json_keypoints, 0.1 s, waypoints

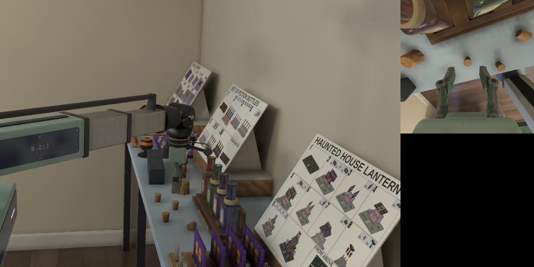R 591 468 879, 0 0 -100, -26 -97 0, 53. Base. Camera 315 -989 1429, 22 94 -25, 98 -21 5
{"arm": {"points": [591.2, 467.9, 999.1, 600.3, 502.9, 879.0, 581.4, 432.6, 879.1]}, "base": [0.0, 0.0, 0.000]}

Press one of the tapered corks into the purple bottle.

{"arm": {"points": [591.1, 467.6, 993.8, 600.1, 502.6, 873.7, 581.2, 432.3, 873.9]}, "base": [0.0, 0.2, 0.000]}
